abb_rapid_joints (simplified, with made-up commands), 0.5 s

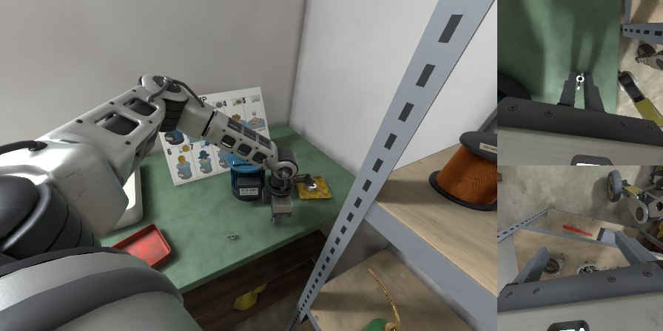R joints 46 136 -120 133 67 -25 2, 13 -457 46, 0 0 -100, 0 100 0, 110. L joints 90 42 -121 95 -93 59 6, 443 220 21, 0 0 -100, -75 -66 0, 14. Torso joints 434. Base. Head 39 39. Camera 107 54 519, 60 49 -63, 63 -78 0
T_ROB_R: MoveAbsJ [46.2,135.6,-119.7,132.6,67.1,-24.8,2.3], v10, fine, tool0;
T_ROB_R: g_MoveTo 110.0;
T_ROB_L: MoveAbsJ [89.8,42.1,-120.6,95.3,-93.2,59.5,5.7], v10, fine, tool0;
T_ROB_L: g_MoveTo 14.3;
Set_torso [434.5];
Set_base [0.0,0.0,0.0];
Set_head [39.0,38.9];

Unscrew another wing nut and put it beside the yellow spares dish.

T_ROB_L: MoveAbsJ [93.0,43.7,-119.3,97.6,-91.0,62.9,3.0], v30, fine, tool0;
T_ROB_L: g_MoveTo 14.1;
Set_base [-0.1,0.0,0.0];
